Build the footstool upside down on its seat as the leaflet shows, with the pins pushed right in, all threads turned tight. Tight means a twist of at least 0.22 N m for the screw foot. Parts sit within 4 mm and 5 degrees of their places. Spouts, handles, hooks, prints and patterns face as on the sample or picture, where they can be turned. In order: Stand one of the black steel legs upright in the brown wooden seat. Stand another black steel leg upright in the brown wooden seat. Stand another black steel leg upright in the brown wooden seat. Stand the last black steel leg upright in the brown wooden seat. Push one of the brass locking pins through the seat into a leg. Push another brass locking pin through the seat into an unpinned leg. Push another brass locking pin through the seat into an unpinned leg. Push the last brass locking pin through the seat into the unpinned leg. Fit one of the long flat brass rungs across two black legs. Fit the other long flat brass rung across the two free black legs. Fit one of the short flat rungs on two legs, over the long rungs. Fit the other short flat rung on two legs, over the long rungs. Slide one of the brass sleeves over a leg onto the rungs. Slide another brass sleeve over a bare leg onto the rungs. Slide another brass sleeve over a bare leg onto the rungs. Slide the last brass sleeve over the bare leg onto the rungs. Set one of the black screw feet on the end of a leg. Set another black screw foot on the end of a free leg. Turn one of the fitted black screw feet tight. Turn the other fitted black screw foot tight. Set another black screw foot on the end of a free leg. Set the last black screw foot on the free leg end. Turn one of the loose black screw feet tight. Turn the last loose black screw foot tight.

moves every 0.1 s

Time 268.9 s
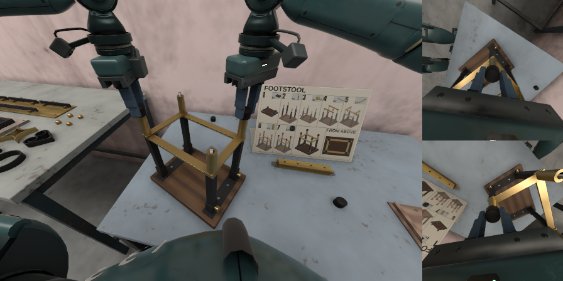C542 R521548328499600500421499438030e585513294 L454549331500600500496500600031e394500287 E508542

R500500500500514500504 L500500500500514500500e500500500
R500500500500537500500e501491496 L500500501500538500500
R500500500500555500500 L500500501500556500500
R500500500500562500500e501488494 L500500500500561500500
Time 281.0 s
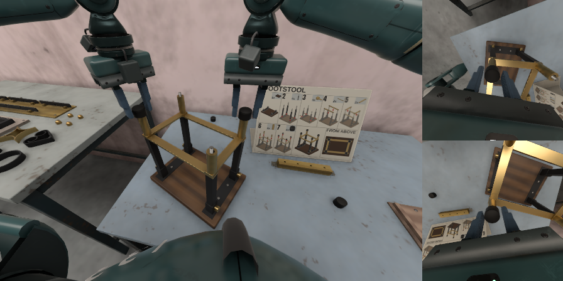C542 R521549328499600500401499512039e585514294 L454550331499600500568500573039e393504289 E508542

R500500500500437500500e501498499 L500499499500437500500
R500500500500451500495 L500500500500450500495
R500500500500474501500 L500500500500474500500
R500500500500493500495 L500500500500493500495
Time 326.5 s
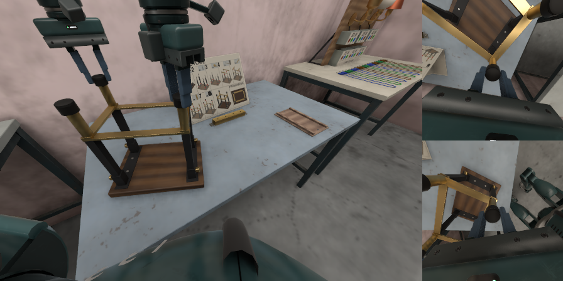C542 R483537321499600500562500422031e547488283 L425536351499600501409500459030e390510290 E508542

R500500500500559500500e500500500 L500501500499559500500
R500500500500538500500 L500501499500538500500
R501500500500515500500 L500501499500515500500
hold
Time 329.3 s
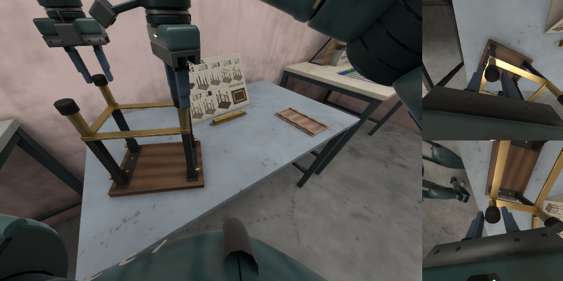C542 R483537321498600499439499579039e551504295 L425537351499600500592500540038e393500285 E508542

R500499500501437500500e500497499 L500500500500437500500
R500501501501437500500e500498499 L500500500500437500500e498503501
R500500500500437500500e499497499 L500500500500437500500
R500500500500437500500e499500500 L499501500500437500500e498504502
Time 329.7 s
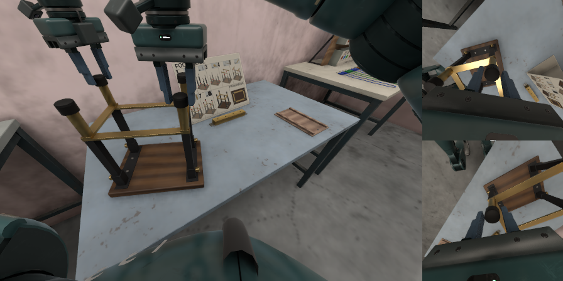C542 R484537322498600500400498501039e551503295 L425537351499600500526500597038e393500285 E508542

R499500500500437500500 L500500500500437500500
R500500500500442500495e499506503 L500500500500441500495
R499500500500462500500 L500499500500462500500
R500499500501485500495 L501500500500485500495
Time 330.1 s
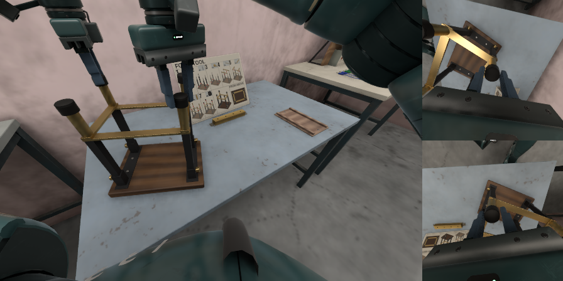C542 R483537321499600499424498435034e550505295 L425537351499600500455500589033e394499285 E508542

R500500500500497500495
L500501500500500500495
R500500499500500500495
L500501500500500500495
R500500500500500500495
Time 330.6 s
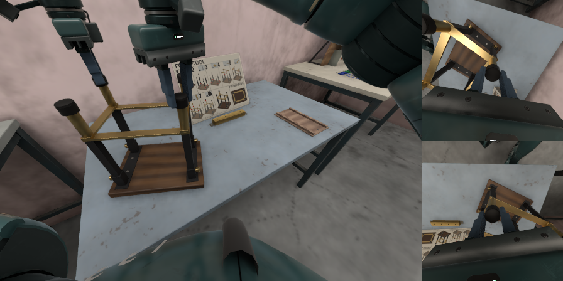C542 R483537322499600500429499430031e550505295 L425537351499600500449500586030e394499285 E508542

R500500500500505500500 L500501500500505500500
R500500500500525500504 L500501500500525500504
R500501500500548500500e501492496 L500501500500548500500
R500501500500560500500 L500501500500560500500
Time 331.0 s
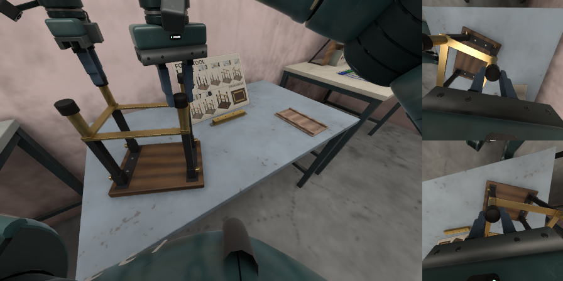C542 R483537322499600500409499458031e550504295 L425537351499600500481500598030e393500285 E508542

R500501500500563500500e502489494 L500501500500563499500e497508503
R500501500500563500500 L500501501500563499500
R500501500500563500500e501489492 L500501501500563499500
R500501500500563501500 L500501501500563499500e497507502
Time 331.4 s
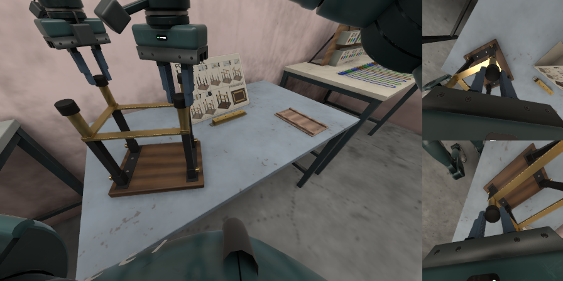C542 R484537322499600500406499534031e551500292 L425537351499600500555501583030e392504287 E508542

R500501500500563501500 L500501500501563499500
R500501500500563501500e500488492 L500501500500563499500
R500501500500563501500 L501501501500563499500
R500501500500563501500e498487490 L501501501500563499500e499505502
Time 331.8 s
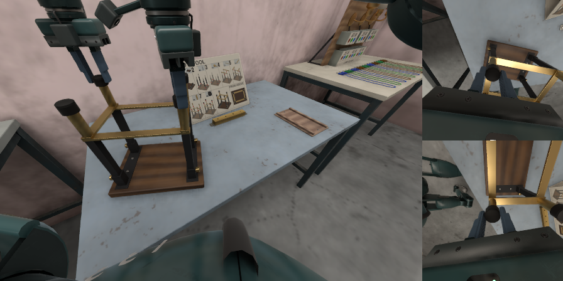C542 R484537321499600500478499598031e551495289 L425537351499600500600501498030e391506288 E508542

R500501500500563500500 L501501500500563499500
R500501500500563500500e496487488 L501501500500563499500
R500501500500563500500 L501501500499564499500
R500501500500563500500e495488488 L501501500499563499500e500504502
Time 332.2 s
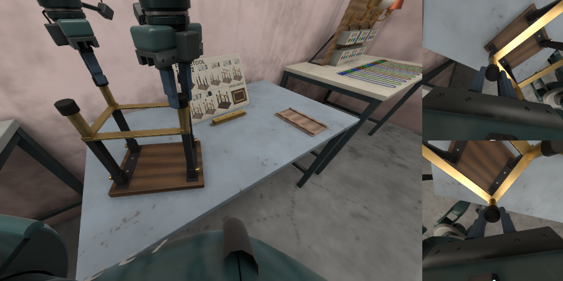C542 R484537321499600500563501578031e549489284 L425537351499600501561501420030e391509289 E508542

R500501500500563500500e497493493 L501501500499563499500
R500501500500563500500e499499498 L501501500499563499500
R500501500500563500500e500501500 L501501500499564499500
R500501500500562500500e500500500 L501501500499563499500e500502501
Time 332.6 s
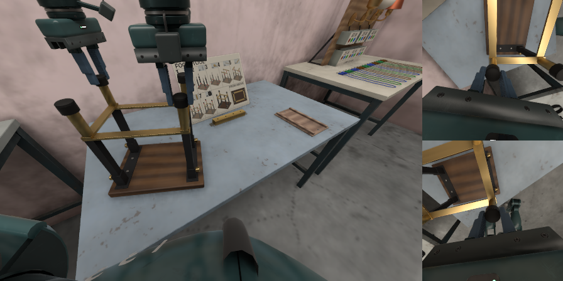C542 R483537321499600500599501511031e548488283 L425537351499600501487501401030e390510290 E508542

R500501501500563500500e501501501 L501501500499563500500e500498499
R501501501500563500500e501501501 L501501499499563500500
R501501501500563500500e500500500 L501501499499563500500
R500501500500563500500e501501501 L500501499499563500500
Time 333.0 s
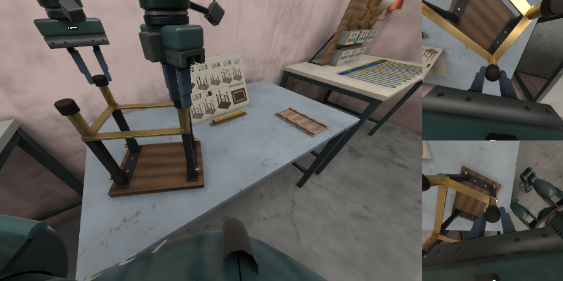C542 R483537321499600500562500422031e548488283 L425537351499600501409500458030e390510290 E508542

R500501500500559500500 L500501500499559500500
R501500500500538500500 L500501500499538500500
R501500500500515500500 L500501500500515500500
L500501500500503500500
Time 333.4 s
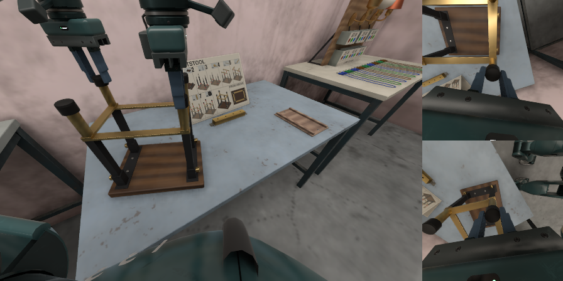C542 R483537321498600500511500401031e547487282 L425537351500600500401500513030e390512291 E508542

hold
hold
R500500500500500500510 L500501500500499500510
R500500500500500500508 L500501500500499500509
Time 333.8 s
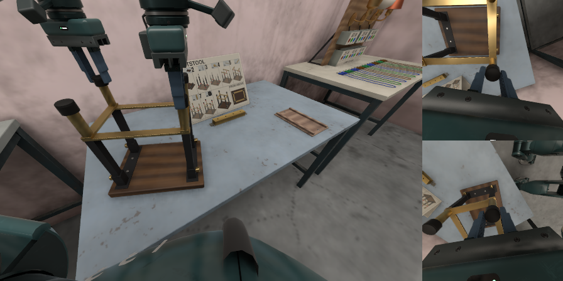C542 R483537321499600500510500401037e547487282 L425537351500600500401500514035e390512291 E508542

R500500500
L500500500500500500500
R500500500500495500500 L500500500500496500500
R500500500500475500500 L500500500500475500500e501496499
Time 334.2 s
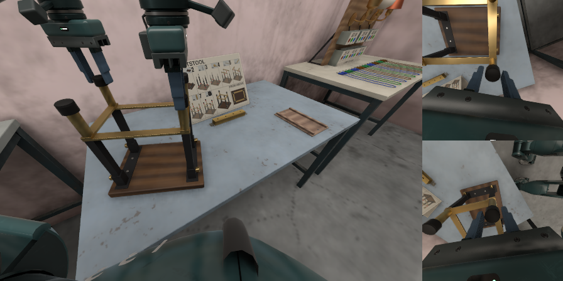C542 R483537321499600500513500401039e547487282 L425537351500600500401500512039e390512291 E508542

R500500500500452500500 L500500500500452500500
R500500500500440500500e505511511 L500499500500440500500e501494497
R500500500500437500500 L500500500500438500500
R501500500500437500500e504511510 L500499500500437500500e501494497
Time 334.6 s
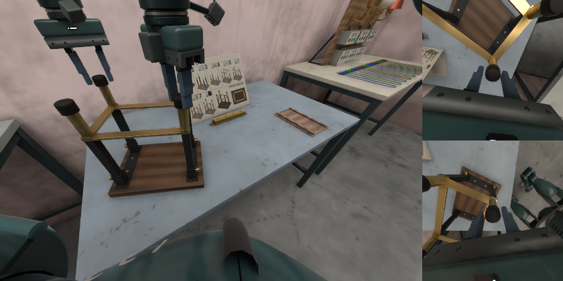C542 R483537321499600500578501437039e549492286 L425537351500600500420500440039e390510290 E508542

R501500500500437500500 L500500500500437500500
R500500500500437500500 L500500500500437500500e501494497
R500501500500437500500 L500501500500437500500
R500501500500437500500e502510508 L500500500500437500500e501494497
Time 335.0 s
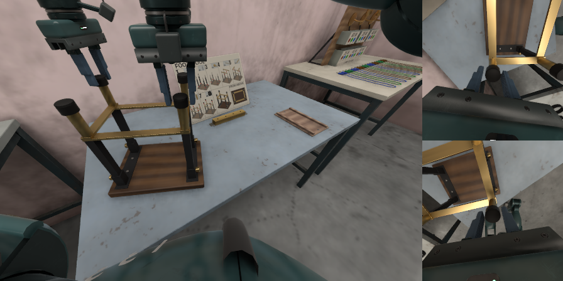C542 R484537321498600500598502522039e551497291 L425537351500600500497500400039e391508289 E508542

R500500500500437500500 L500500500500437500500
R499500500501438500500 L500499500500437500500e502493497
R500501500500437500500 L500500500500437500500
R500500500500437500500e499510505 L500500500500437500500e502493497
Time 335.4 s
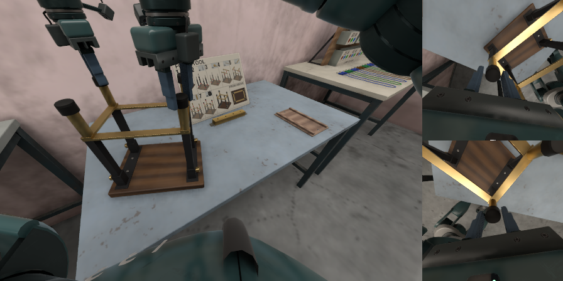C542 R484537321498600500544501590039e551502294 L425537351499600500576501435039e391506288 E508542

R500500500500437500500 L500500500500437500500
R499500500501437500500e499502501 L500500500500437499500e502493497
R500500501501437500500e499500501 L500500500500437499500
R500500500500438500500e499498499 L500500500500437500500
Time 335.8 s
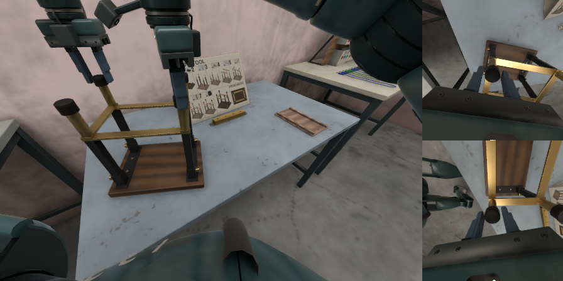C542 R484537322498600500458499591039e551504295 L425537351500600500598500519039e392503286 E508542

R500500500500437499500e499499499 L501500500500437500500
R500500500500437500500 L500500500500437500500
R499500500500437500500e500500500 L500500500500437500500
R499501500500437500500e500499500 L500500500500437500500e501498499
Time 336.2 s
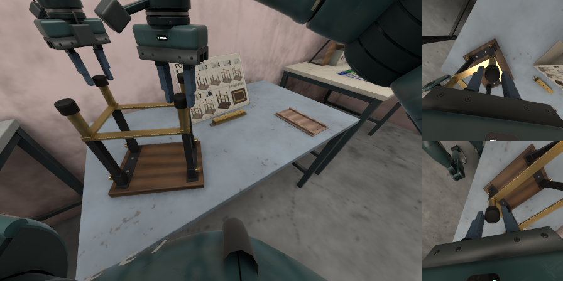C542 R484537321498600499406498535039e551504295 L425537351500600501556500583039e393500285 E508542

R500499500501437500500e500497498 L500500500500437500500
R500500500500437500500e500501500 L500500499500437500500
R500500500500441500495 L500500500500441500495e500501500
R500500500500462500500 L500500500500462500500
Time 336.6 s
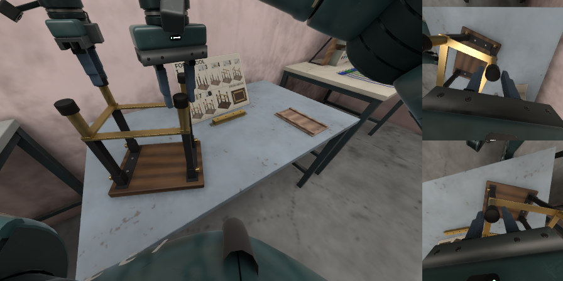C542 R483537321499600500420499441037e550504295 L425537351499600500462499592039e393499285 E508542

R500500500500485500495 L499501501500485500495
R500500500500497500495 L500499500500498500495
hold
R499500500500500500495 L500499500500500500495
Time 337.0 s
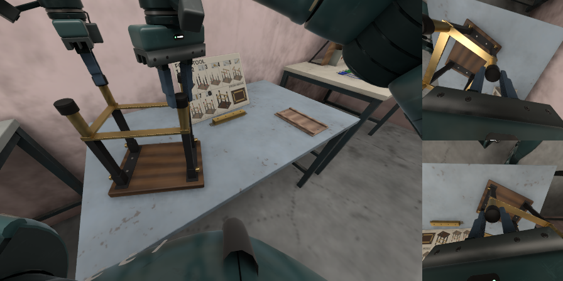C542 R483537322499600500429499430030e550505295 L425537351499600500450500586031e393500285 E508542

hold
R500500499500501500495 L500499500500500500495
R500500499500504500500 L500499500500504500500
R500500500500523500504e502494497 L500499500500525500504
R500500500500544500500 L500499500500548500500
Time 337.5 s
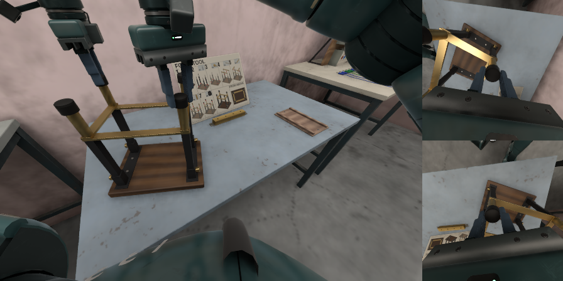C542 R483537322499600500416499447030e550504295 L425537351499600500470500596031e393500285 E508542

R500500500500556500500e502490494 L500499500500560500500
R500500500500558500500 L500499500500563500500
R500500500500558500500e501490494 L500499500500563500500e498506503
R500500500500558500500 L500499500500563500500
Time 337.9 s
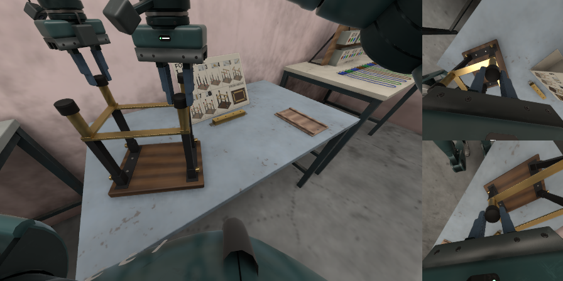C542 R484537322498600500403499525030e551501293 L425537351499600500555500583031e392504287 E508542

R500500500500558500500e501489492 L500499500500563499500
R500500500500558500500 L500499500500563499500e498506502
R500500500500558500500 L500499500500563499500
R500500500500558500500e499489492 L501499500500563499500e499505502
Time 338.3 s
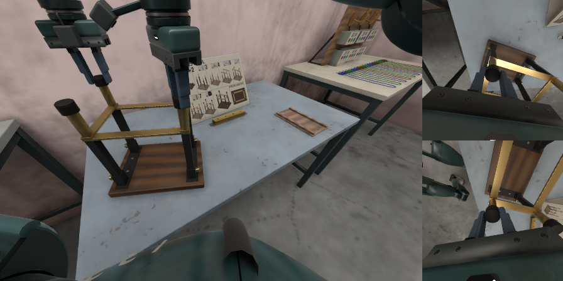C542 R484537322498600500453499588030e551496290 L425537351499600500600501509031e391506288 E508542

R500500500500558500500 L501499500500563499500
R500500500500558500500e498488490 L501499500500563499500
R500500500500558500500 L501500500500563499500
R501500500500558500500e496487488 L501500500500564499500e499503501
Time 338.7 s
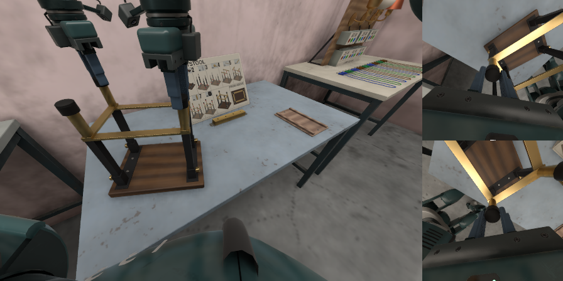C542 R484538321499600500533501594030e550491286 L425537351499600500569501428031e390509289 E508542

R501500500500558500500 L501500500500564499500
R500500500500558500500 L501500500500563499500
R500500500500558500500e499497497 L501500500500563499500e499505502
R500500500500558500500e500500500 L501500500500563499500e500501500
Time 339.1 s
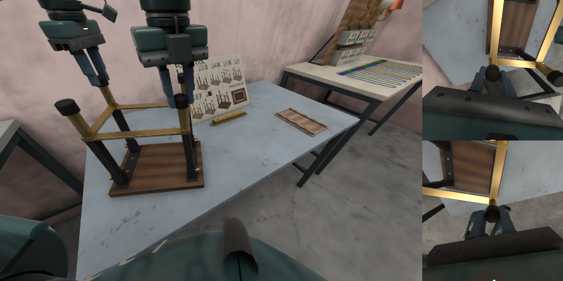C542 R484538321499600500587501549030e548488283 L425537351499600500498500400031e390511290 E508542

R500500500500558500500e501501501 L501500500500563499500e501497498
R501500500500558500500 L501500500500563499500
R501500500500558500500e500500500 L501500499500563499500e500502501
R501500500500559500500e501502502 L500500499500563499500
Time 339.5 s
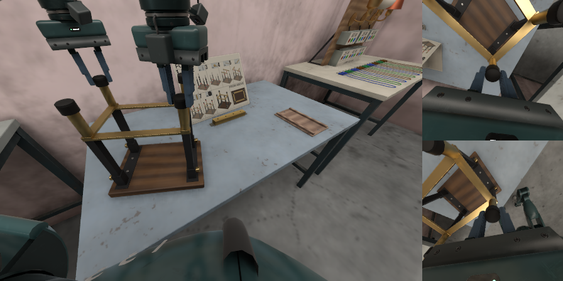C542 R483538321499600500592501461030e548488283 L425537351499600500414500449031e390510290 E508542

R501500500500560500500 L500500499500563500500
R501500500500557500500e500501501 L500500500500559500500
R501500500500539500500 L500500500499538500500
R502500501500518500504 L501500500499515500500
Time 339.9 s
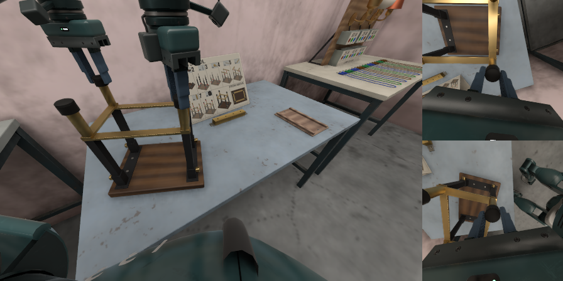C542 R483537321498600500554501416031e548488283 L425537351499600500401499513031e390512291 E508542

L501500499500503500500
hold
hold
L500500500
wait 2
L500500500500500500510
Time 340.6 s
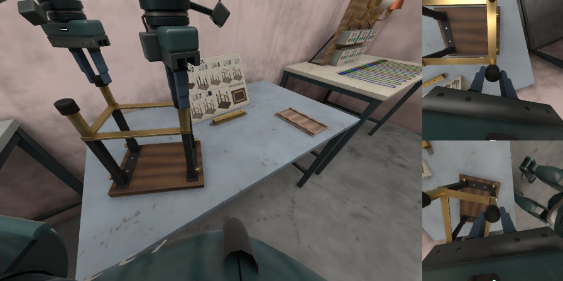C542 R483537321498600500552501415031e548488283 L425537351499600501401499514031e390512291 E508542

L500500500500500500508
hold
hold
L501499500499486500500
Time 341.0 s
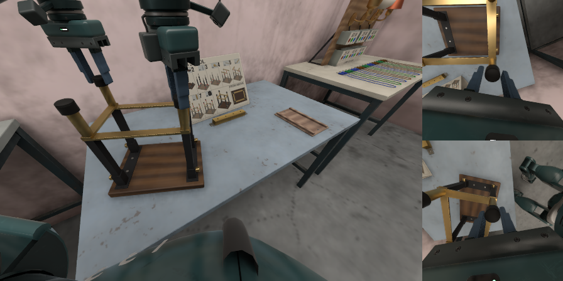C542 R483537321498600500552501415031e548488283 L425537351499600501401499514039e390512291 E508542

L501499500500463500500e501493497
L501500500500445500500e501487493
L500500500500438500500
L500500500500437500500e501493496
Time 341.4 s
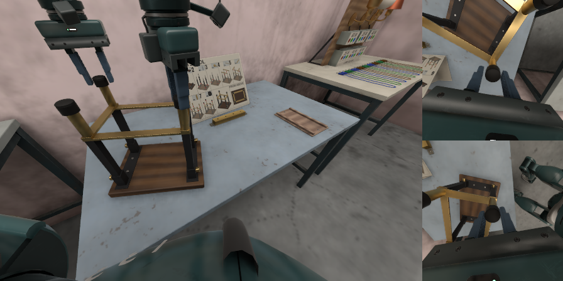C542 R483538321498600500552501415031e548488283 L425537351499600500409500460039e391509290 E508542

L500500500500437500500
L501499500500437500500e501493496
L500500500500437500500
L500500500500437500500
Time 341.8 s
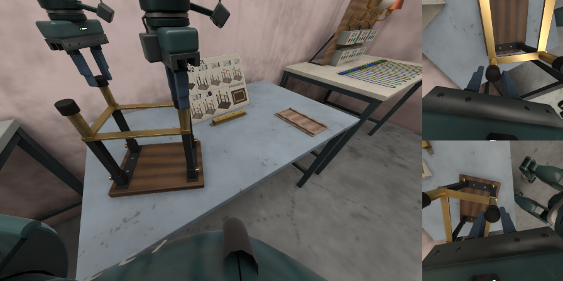C542 R483538321498600500552501415031e548488283 L425537351500600500486500401039e391507288 E508542

L500500500500437500500e502494497
L501500500500437500500
L501499500500437500500e503492496
L500500500500437500500
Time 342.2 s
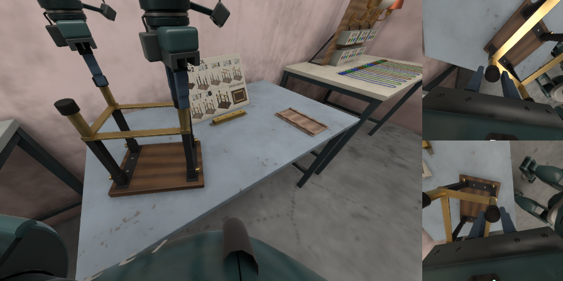C542 R483537321498600500552501415031e548488283 L425537351500600500568500427039e392504287 E508542

L500499500500437500500
L500500500500437500500
L500500500500437500500
L501500500500438500500e503492497
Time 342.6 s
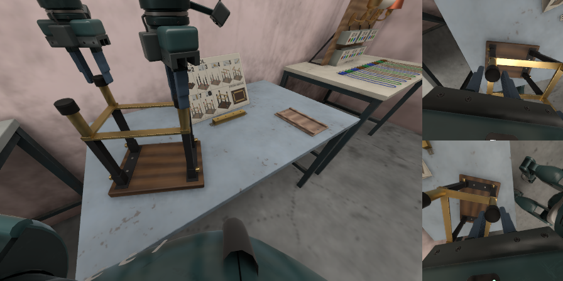C542 R483537321498600500552501415031e548488283 L425537351499600501600501497039e392503286 E508542

L501500500500438500500
L500499500500437500500e503491496
L500500500500437499500
L500500500500437500500e500501500
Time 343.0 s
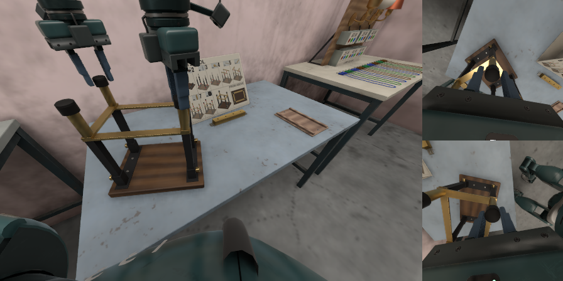C542 R483538321498600500552501414031e548488283 L425537351500600500556500583039e393500285 E508542

L500500500500437500500
L500500500500437500500
L501499500500437500500e500500500
L501500500500451500495
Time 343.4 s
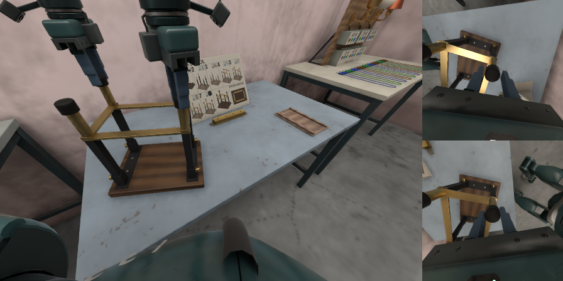C542 R483537321498600500552501414031e548488283 L425537351500600500471500596039e393500285 E508542

L500500500500474500500
L500500500500492500495
hold
L500500500500501500495
